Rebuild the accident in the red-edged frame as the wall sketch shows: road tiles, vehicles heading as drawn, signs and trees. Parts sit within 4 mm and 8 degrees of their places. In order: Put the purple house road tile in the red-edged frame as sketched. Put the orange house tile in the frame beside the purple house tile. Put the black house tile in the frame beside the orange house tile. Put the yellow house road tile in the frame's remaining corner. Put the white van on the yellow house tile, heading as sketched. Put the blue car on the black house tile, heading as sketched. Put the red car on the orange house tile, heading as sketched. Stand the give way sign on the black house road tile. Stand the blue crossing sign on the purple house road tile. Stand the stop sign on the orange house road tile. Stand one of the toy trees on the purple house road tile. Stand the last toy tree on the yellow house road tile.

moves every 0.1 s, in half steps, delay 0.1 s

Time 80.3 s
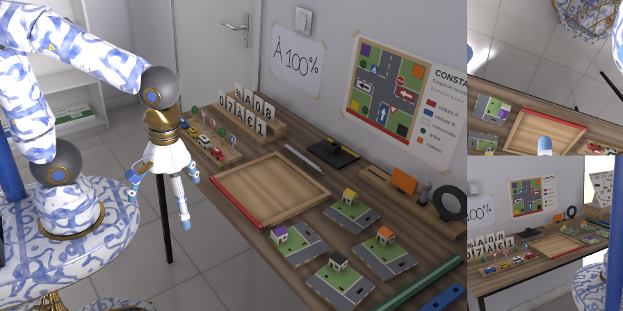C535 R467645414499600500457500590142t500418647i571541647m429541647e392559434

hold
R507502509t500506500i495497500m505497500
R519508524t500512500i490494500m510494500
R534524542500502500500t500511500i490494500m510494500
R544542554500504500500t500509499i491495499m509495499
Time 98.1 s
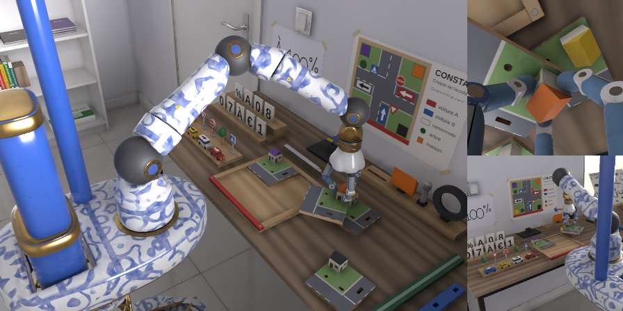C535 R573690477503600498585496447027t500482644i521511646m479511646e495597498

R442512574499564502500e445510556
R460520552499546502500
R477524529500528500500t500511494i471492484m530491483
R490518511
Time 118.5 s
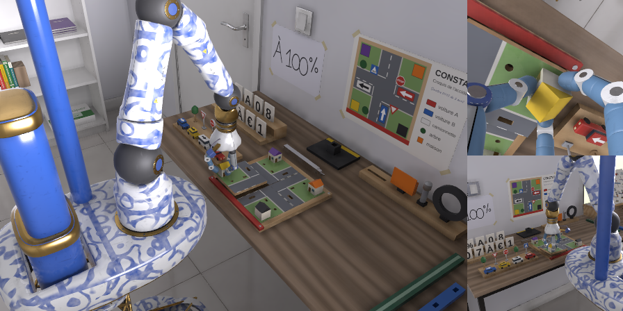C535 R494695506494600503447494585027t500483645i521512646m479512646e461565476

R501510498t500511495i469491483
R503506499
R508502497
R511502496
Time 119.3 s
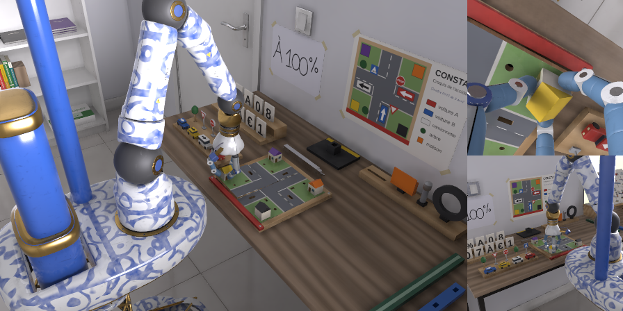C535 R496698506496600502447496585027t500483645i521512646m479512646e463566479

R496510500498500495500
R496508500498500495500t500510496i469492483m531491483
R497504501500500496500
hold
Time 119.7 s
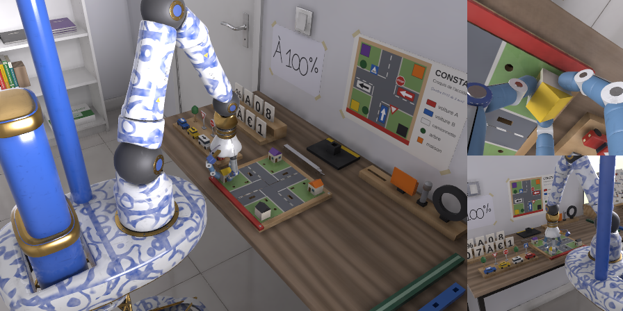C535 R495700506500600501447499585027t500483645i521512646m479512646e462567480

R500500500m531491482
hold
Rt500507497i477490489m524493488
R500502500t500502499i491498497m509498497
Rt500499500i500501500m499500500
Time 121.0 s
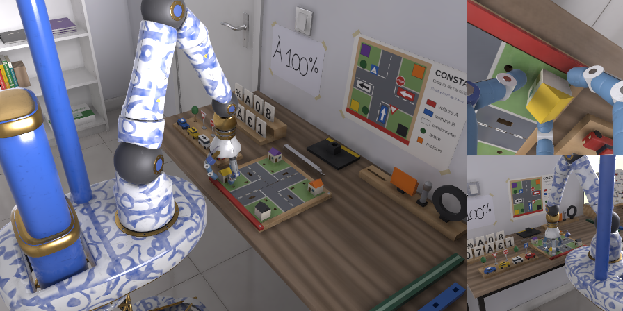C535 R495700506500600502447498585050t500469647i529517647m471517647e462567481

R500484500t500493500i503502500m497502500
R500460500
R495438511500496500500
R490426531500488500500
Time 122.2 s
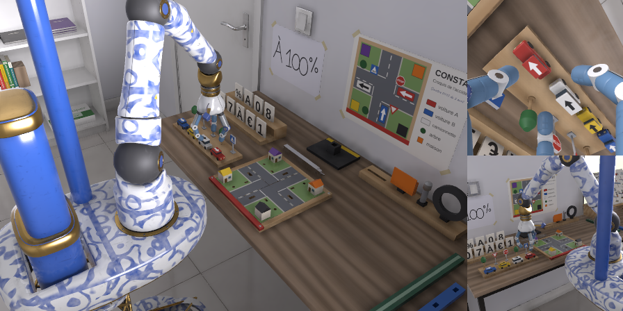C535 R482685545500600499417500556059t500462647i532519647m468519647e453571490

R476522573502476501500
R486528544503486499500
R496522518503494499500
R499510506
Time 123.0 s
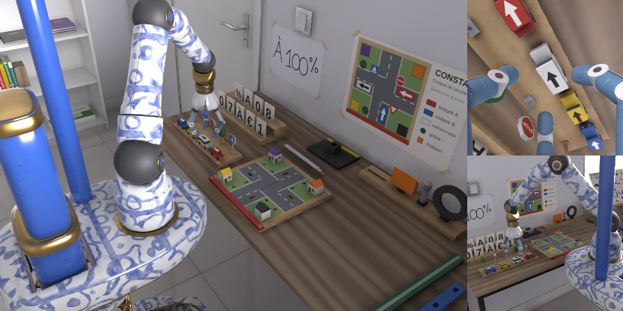C535 R479690556500600500411500545059t500462647i532519647m468519647e453576498

R501512498t500505500i495497500m505497500
R501530498
R503542499t500505500i495497500m505497500
R503544499t500505500i495497500m505497500
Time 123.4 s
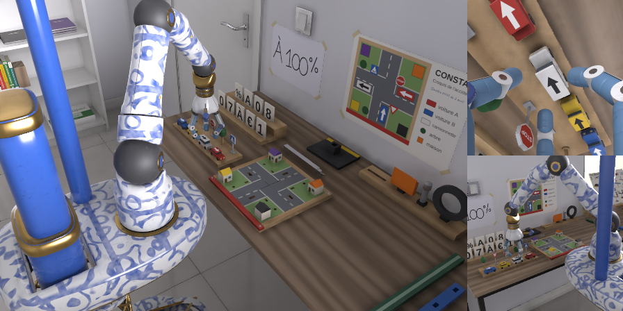C535 R479696556500600500411500545049t500467647i528516647m472516647e454579501

R501536498t500505500i495497500m505497500
R498526499t500505500i495497500m505497500
R500514500t500505500i495497500m505497500
Rt500505500i495497500m505497500
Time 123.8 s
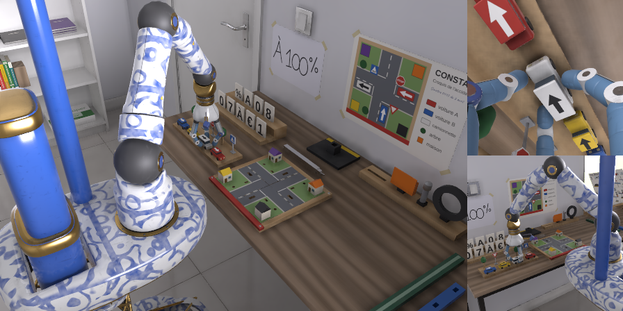C535 R479702556500600500411500545036t500474647i523513647m477513647e455581504

Rt500501500i498499500m501499500
Rt500505498i491495496m507497497
Rt500509496i485491493m513494494
Rt500513494i482489490m516492491
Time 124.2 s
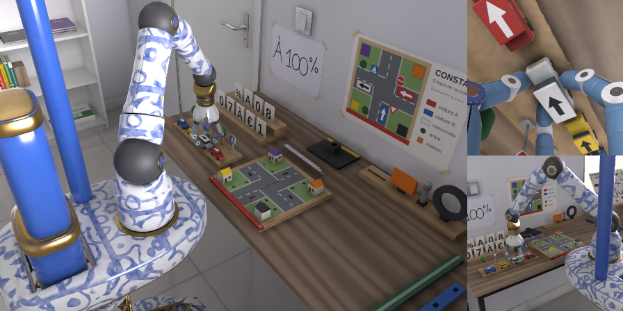C535 R479702556500600500411500545030t500477646i522513647m481509646e455581504

Rt500511495i482489490m514495493
R500496500t500511496i480486490m509501498
R500492500t500509497i483487491m507503499
R500484500t500506498i487488493m504506501e491494496
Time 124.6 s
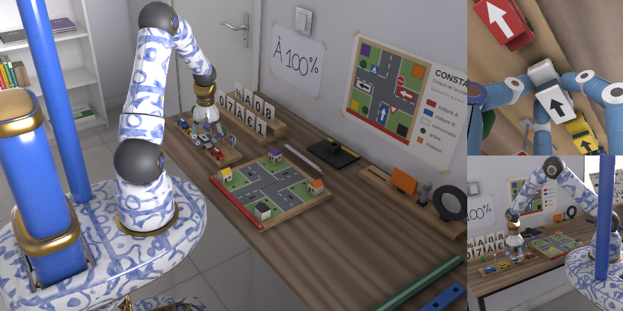C535 R479701556500600500411500545024t500480645i521514647m486505643e455581503

R500480500t500504499i488488494m503507501
R498484499i488487493m504508500
Ri486486492
Rt500505498i486491494m505499498
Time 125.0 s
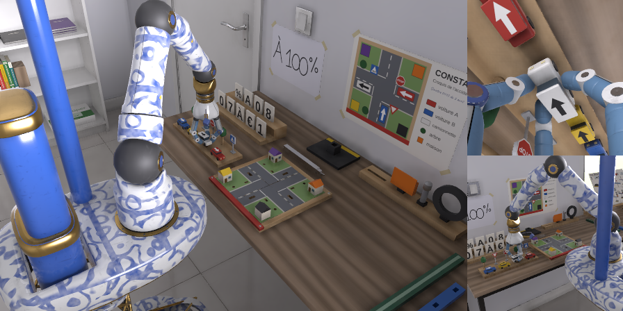C535 R479698556500600500411500545025t500480645i523513647m486507644e454580502

hold
hold
R500486500500506500500
R501468498500514500500
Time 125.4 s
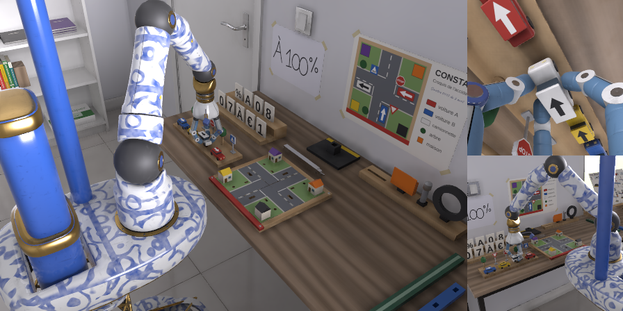C535 R479697556500600500411500546024t500480645i521514647m486504644e454579502

R505456494500536500500i487490494m506502498
R510452487501558503500
R517454477501574503500t500506497i486489493m508501497
R524460467502576501500t500507497i484488492m509501497
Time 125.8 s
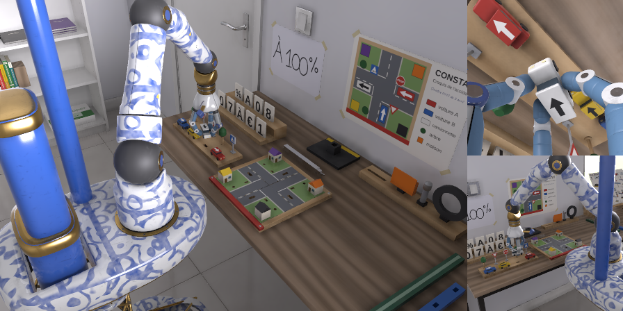C535 R481688553499600501435499576024t500480645i522514647m486504643e451575496

R530468461500578500500t500509496i482487491m510500496
R531474457500578500500i481488491m509499496e485484475
R534482456500576500500t500506497m509499496e485486480
R534486456501576498500t500504498
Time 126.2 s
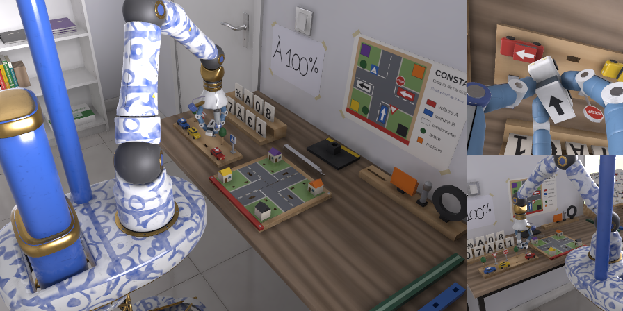C535 R487682545500600502486498599020t500484643i522513647m487502642e449571491

R535490455501576498500m509501497
R535492455501576498500m509502497
R535494455501578498500
R535498455500578500500
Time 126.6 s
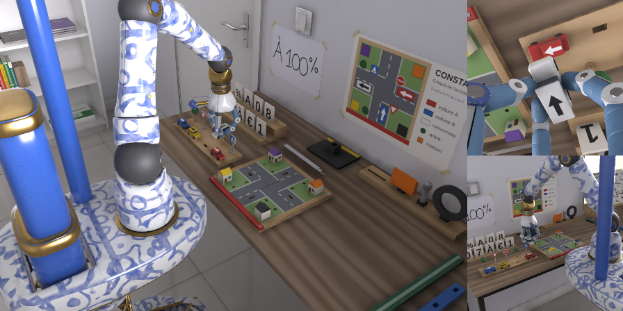C535 R495680535503600502541497591020t500484643i521513647m487502642e448568487

R533502454500576500500
R535504455501576498500m510503497e492502503
R535506455499576497500e491506509
R535510455499576497500e493508514
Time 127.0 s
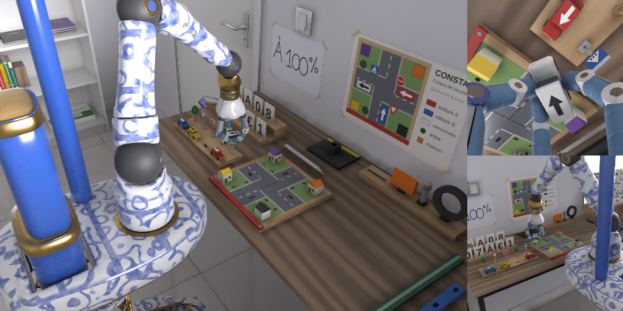C535 R502681526504600501583496556020t500484643i522513647m487502642e447569487

R535514455498578499500
R534518456499578497500
R531526459499576497500i481488490m510504497
R527532462499576497500
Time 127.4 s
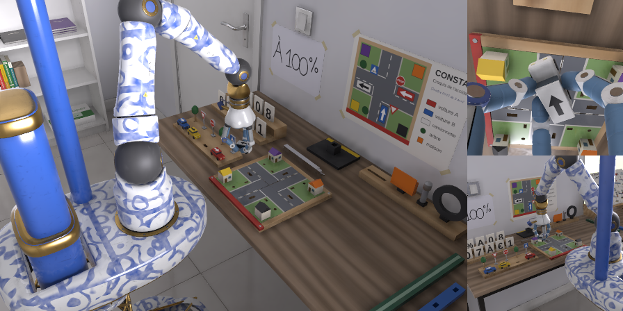C535 R509685516505600497600495503020t500484643i522513647m487502642e448572492

R522538473498574499500
R514544485498570499500e504538553
R508546493500552500500e503536546
R501542498501528498500t500503499m511505497
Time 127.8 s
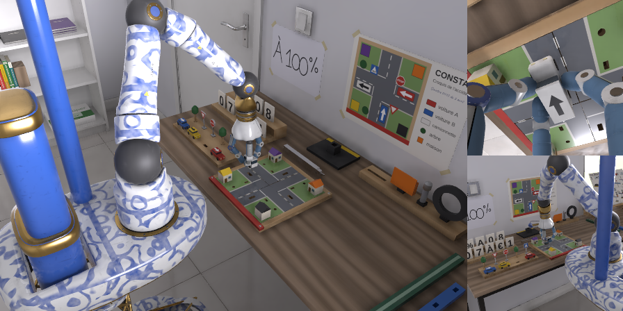C535 R512694512503600494589495456020t500484643i522513647m487502642e449579502

R498526499i482488490m510506497
R498510499500502500500t500499501i486490493m506508499
hold
hold
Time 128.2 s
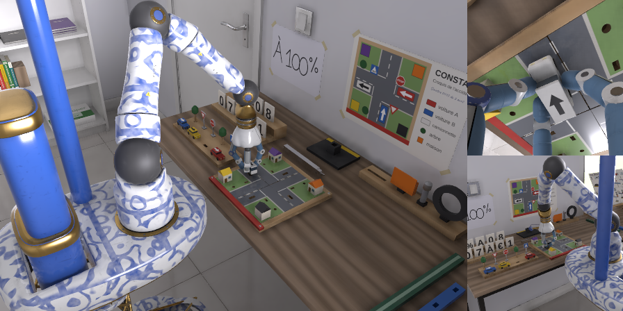C535 R512698512503600494587494452021t500483644i523513647m488503642e450581504

R500500500i483490492
R501500498504494502500
R504502495510488502500
R504506495510488502500
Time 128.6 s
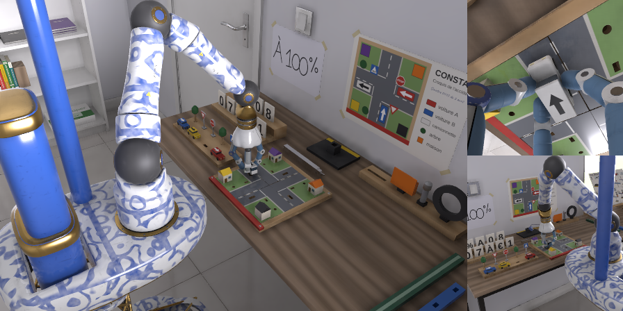C535 R512698512502600498589497455021t500483644i523513647m488503642e452579502

R501506498505494503500
R500508500
R500510500
R500512500
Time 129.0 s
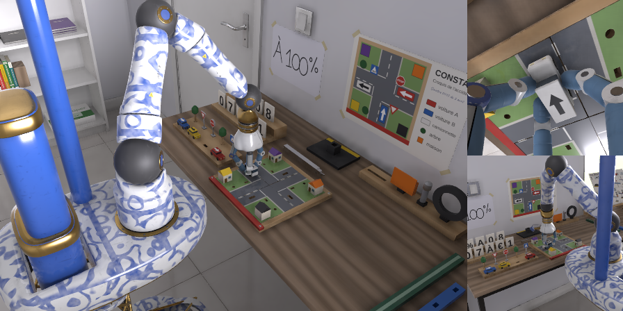C535 R512700512501600500591499458021t500483644i523513647m488503642e455579502

R500508500
Rt500499500i482491492
hold
hold
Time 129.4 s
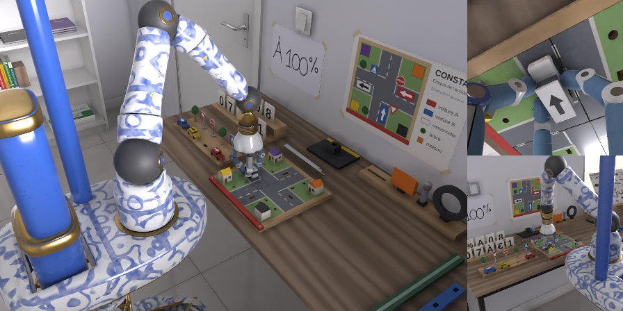C535 R512701512501600500591499458021t500483644i522513647m487504643e455580502

R500500500i489494496m503502500
R500502500t500500501i498499499m501501500
Rt500499500i501500500m500501500
Rt500498500i502500500m499502500
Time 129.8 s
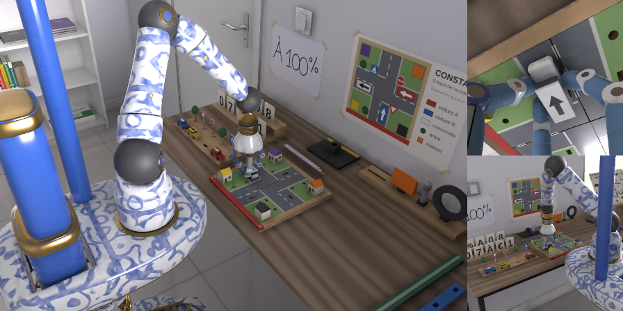C535 R512701512501600500591499458023t500483644i524514648m487503643e455580502

Rt500497500i502500500m498502500
Rt500497500i502501499m497502500
Rt500491501i505503499m490508502
Rt500489502m489510503
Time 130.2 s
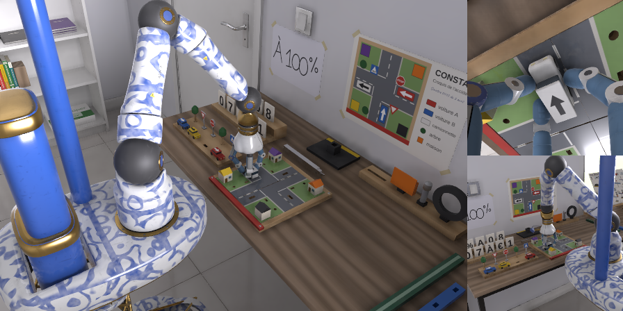C535 R512701512501600500591499458031t500478644i526515647m483506643e456580502

Rt500490502i502502500m490509503
Rt500496502i499499500m495505502
R500484500t500493501i503502500m493505501
R500460500t500493501m494505501
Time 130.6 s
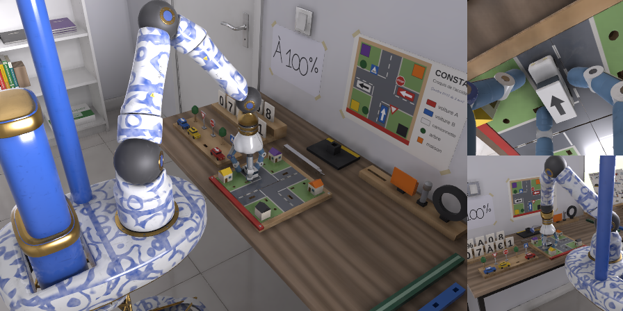C535 R512700512501600500591499458047t500469647i529517647m473515646e455579502

R490436513500494500500t500494500
R476422531500484500500m497502500
R462426553500474500500
R449444569499470502500
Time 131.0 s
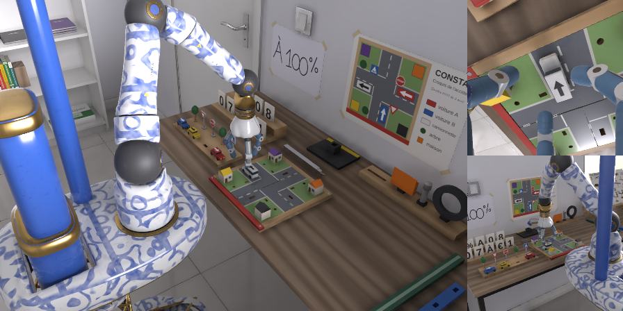C535 R508686518501600501595499467058t500463647i532519647m468518646e447573494

R441460583499468502500e457498497
R438472588500470500500
R435480589500470500500
R435484589500468500500
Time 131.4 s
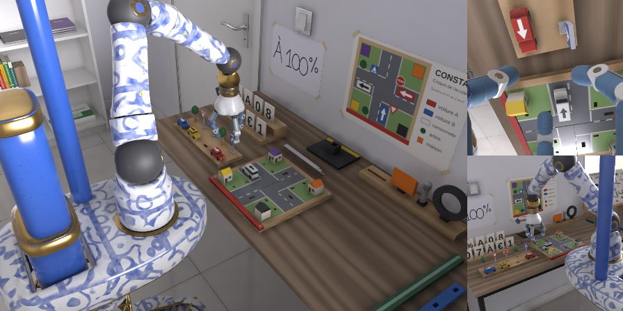C535 R495679536501600500599499489058t500463647i532519647m468519646e439573494

R435488591501468503500
R435492591501470503500
R435496589502470501500
R435500589502468501500e477532534
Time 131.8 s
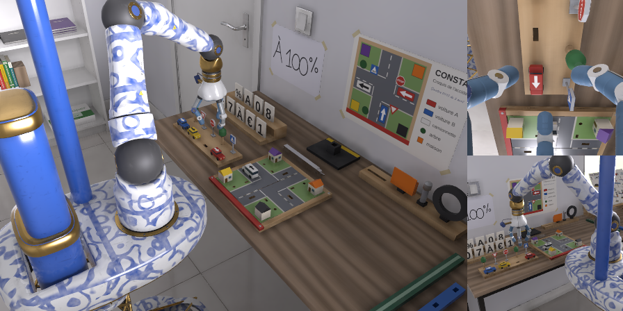C535 R482677555501600500599499512058t500463647i532519647m468519646e435577499

R435504589502468501500
R437510590500470500500
R438514588502470501500
R438520588501468503500
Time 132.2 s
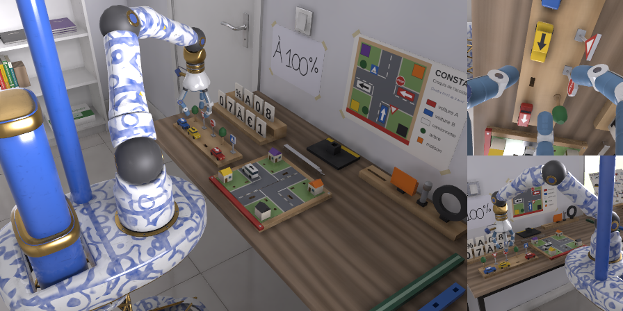C535 R468679574501600500594499534058t500463647i532519647m468519646e431586507

R441528583501470503500
R447540574502472501500
R464544552502478501500
R483542525502486501500
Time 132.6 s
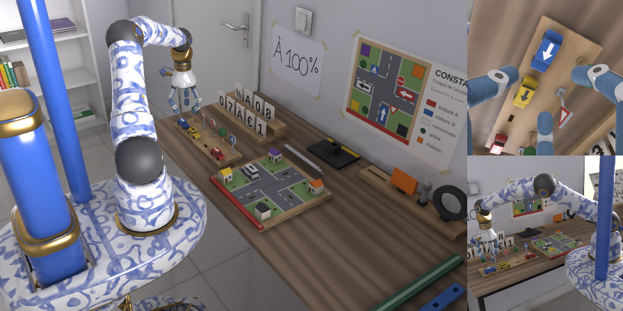C535 R458686589500600499585500552058t500463647i532519647m468519646e431598516

R496530509
R499512502502498501500
Re494502499
hold
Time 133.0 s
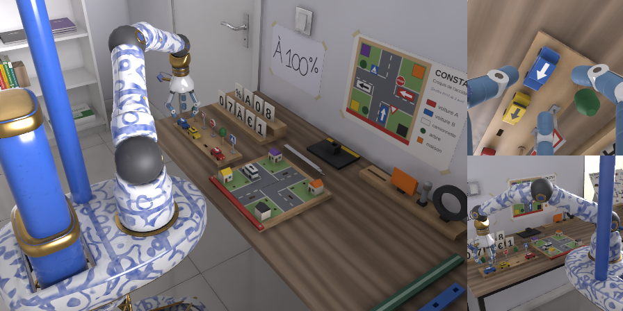C535 R457690590500600500584500555058t500463647i532519647m468519646e431600518

hold
R503518499t500501500i499499500m501500500
R504536500t500505500i495497500m504498500
R503544499
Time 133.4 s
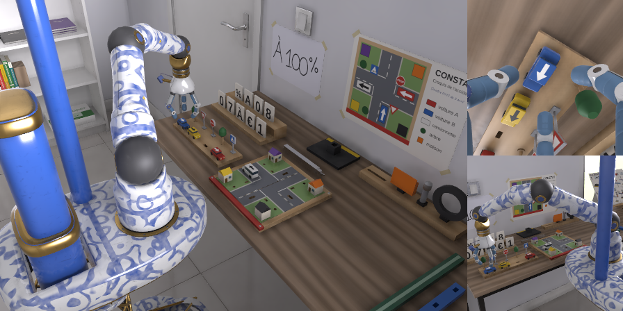C535 R457694590500600500584500555056t500464647i531518647m469518646e430602519

R502542501t500505500i495497500m504498500
R500532500t500505500i495497500m504498500
R500520500t500505500i495497500m504498500
R501510498t500505500i495497500m504498500
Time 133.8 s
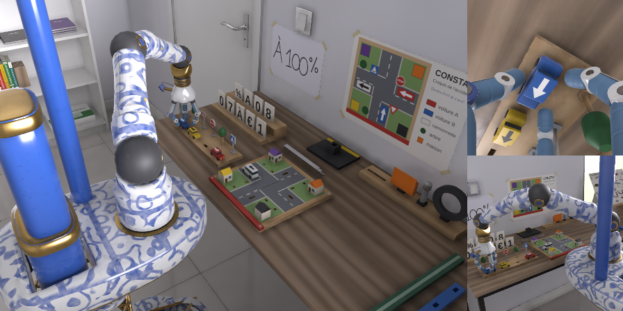C535 R457701590500600500584500555043t500471647i525514647m474516646e431605520

Rt500505500i495497500m504498500
R500500500t500505500i495497500m504498500
Rt500499500i495497500m504497500
Ri500499499m504497500
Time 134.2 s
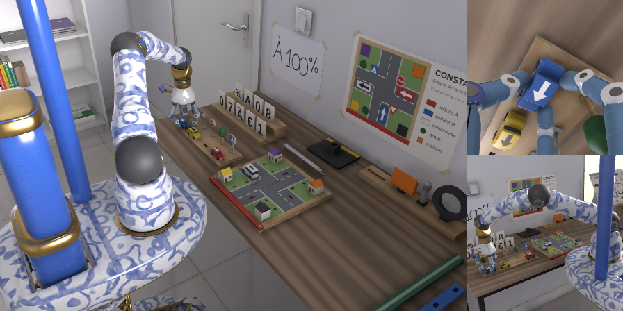C535 R457701590500600500584500555034t500474647i520512647m478513646e431605520

Rt500502499i498498499m500499500
Rt500509498i494496497m504497498
Rt500514495i487492494m510494495
Rt500516494i484489491m515491492
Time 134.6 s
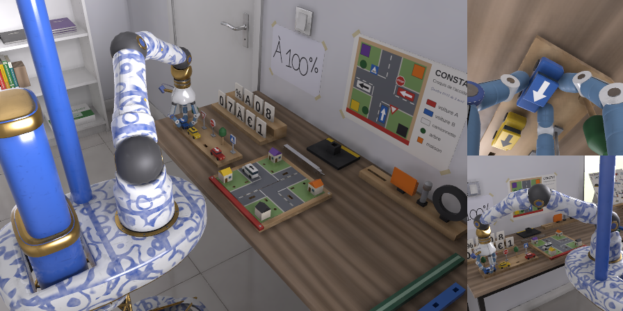C535 R457701590500600500584500555028t500475647i516511646m481512646e431605520

R500494500i488489493m512490493
R500490500i491491495m508492496
R500484500i494491496m504493498
R501482498
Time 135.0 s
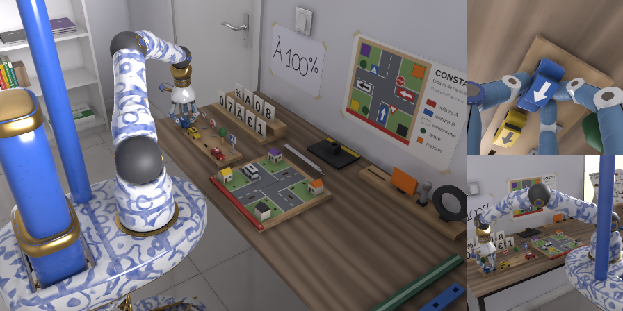C535 R457700590500600500584500555019t500476646i508510643m489510643e431604520

R500486500
hold
Ri496490496
hold
R502496496
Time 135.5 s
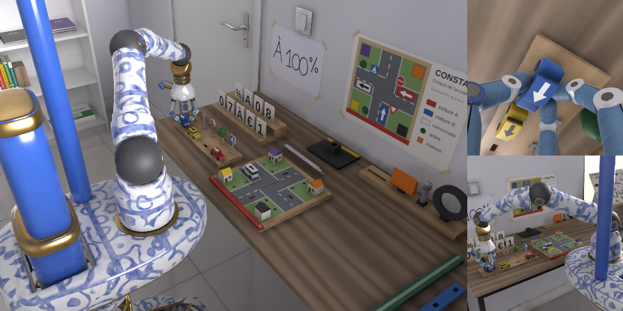C535 R457698590500600500584500555019t500475647i508510643m489510643e431603520

R505480489500494500500i496489496m502493497
R514464476500486500500
R529456449501474498500
R543458423499464497500i497488496m502493498e507430452
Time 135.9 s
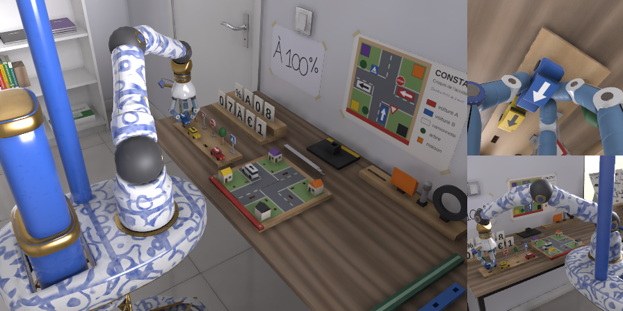C535 R459693586500600500580500560019t500475647i508510643m489510642e431596515

R550464409498460499500e514428447
R553474403498460499500e523432447
R553482403498460499500e528438445
R554484401498460499500e530446446
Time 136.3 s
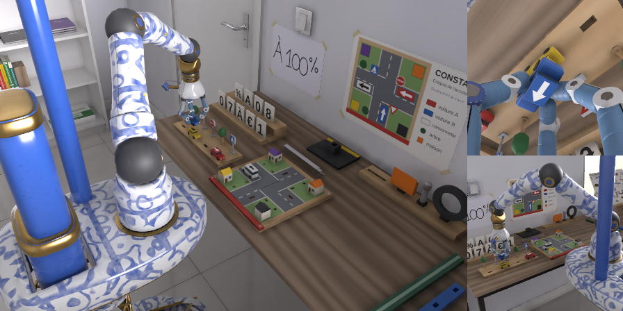C535 R470687567501600501560499580019t500475647i509509643m489510642e436581504

R556488401496458498500
R556492401496458498500t500516493i498487496m501493498
R554494401498460499500
R554496400499460497500
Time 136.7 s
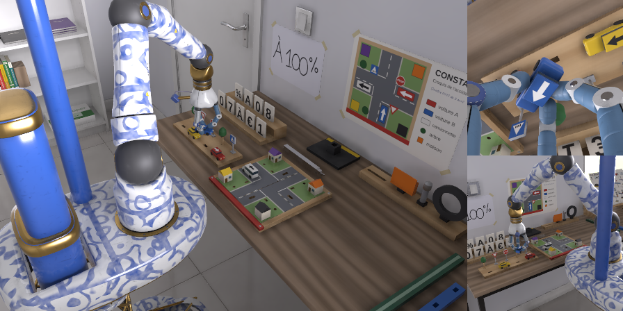C535 R481684547501600501533499594019t500475647i509509643m489510642e444571492

R555498402499460497500
R556502401498458499500t500515494i493492495m505494497
R556504401496458498500
R554506401497460496500
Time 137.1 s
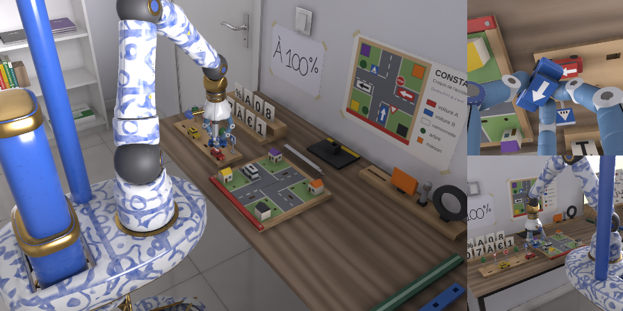C535 R492684526501600501504499600019t500475647i508510643m489510642e451565480

R554508401499460497500e524486463
R554512401498460499500i495491496
R555516404498460499500
R554522406498460499500
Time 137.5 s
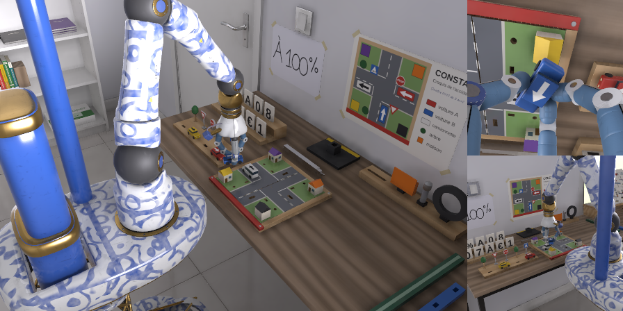C535 R503687505502600502475499597018t500475647i507510642m490510642e458563473

R548530412499462497500
R541538422499464497500i496490496
R529542448498474499500
R514538476498484499500
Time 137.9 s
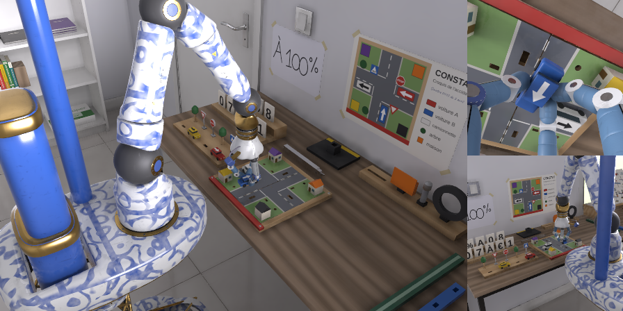C535 R512693488502600503450499587018t500475647i507510642m490510642e467565472

R503524493
hold
R500500500
Ri497489496m503493497
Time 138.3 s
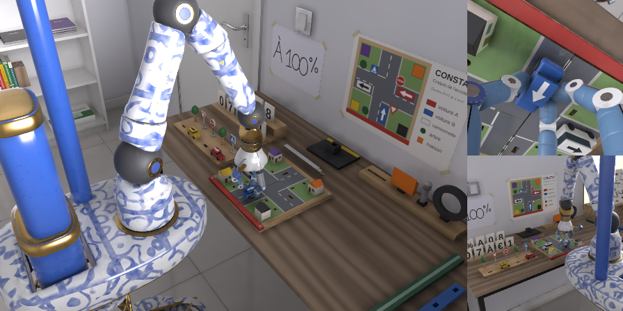C535 R513698486502600502446499584018t500475647i507510642m490509642e470566473

hold
R499502502498498499500
R497504501
R497506501497498501500
R498508499
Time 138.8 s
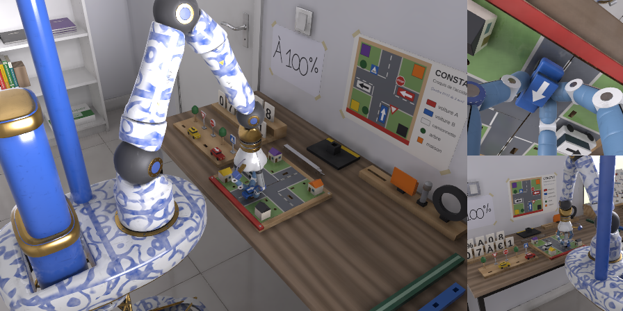C535 R513698486502600501445500584018t500475647i508510642m490509642e470567474

R500510500
R500510500
R500510500
hold
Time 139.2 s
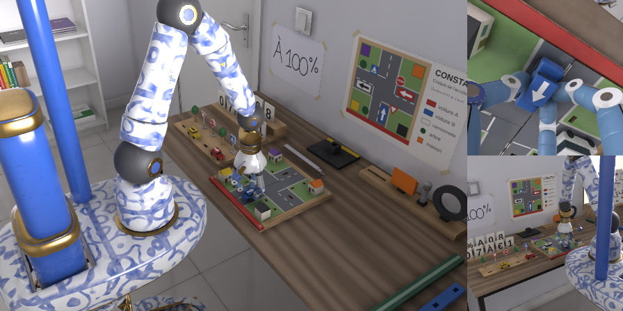C535 R513701486502600500445501584018t500475647i508509642m490509642e472568476

Ri498488497
hold
hold
R500502500t500511496i497494497m502495498
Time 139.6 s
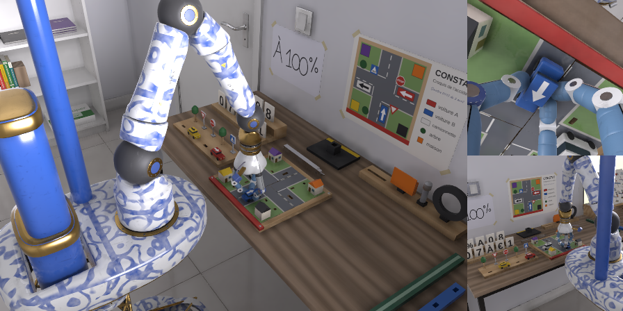C535 R513701486502600500445501584018t500475647i508509643m490509642e472568476

Rt500503499i499498499m500499500
R500502500t500499500i501500500m499500500
Rt500499500i502500500m499500500
Rt500498500i502501500m498501500
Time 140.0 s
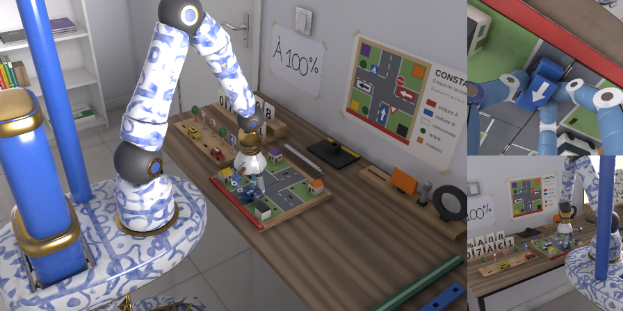C535 R513701486502600500445501583021t500472647i509510643m489510642e472568476

Ri503501500m497501500
Rt500494500i510504502m491504502
Rt500493499i515505503m487505503
Rt500495499i515505503m488504503
Rt500500499m491503503
